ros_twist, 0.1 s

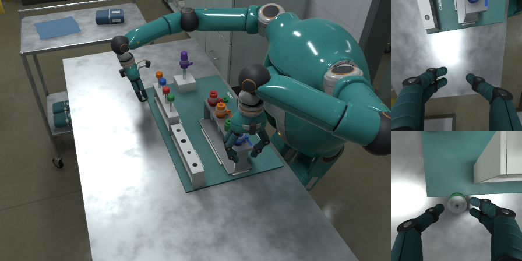R 565 -330 43, -24 -1 -97, -2 100 -1, 47, tips 0 -33 146, 12 32 147, -12 32 147. L 401 337 251, 1 0 -100, -99 17 -1, 34, tips 0 26 145, 12 -25 147, -12 -25 146. Base. Camera 743 970 945, -23 -72 -65, -95 31 0

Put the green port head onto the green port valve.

right_twist: {linear: {x: -0.013, y: 0.000, z: -0.038}, angular: {x: 0.01, y: 0.00, z: -0.02}}
right_gripper: {position: 0.039}
right_thumb: {thumb_x: 0.000, thumb_y: 0.025, thumb_z: 0.000}
right_index: {index_x: 0.000, index_y: -0.021, index_z: 0.000}
right_middle: {middle_x: 0.000, middle_y: -0.021, middle_z: 0.000}
left_twist: {linear: {x: 0.000, y: 0.000, z: 0.000}, angular: {x: 0.00, y: 0.00, z: 0.00}}
left_gripper: {position: 0.034}
left_thumb: {thumb_x: 0.000, thumb_y: 0.000, thumb_z: 0.000}
left_index: {index_x: 0.000, index_y: 0.000, index_z: 0.000}
left_middle: {middle_x: 0.000, middle_y: 0.000, middle_z: 0.000}
cmd_vel: {linear: {x: 0.000, y: 0.000}, angular: {z: 0.00}}
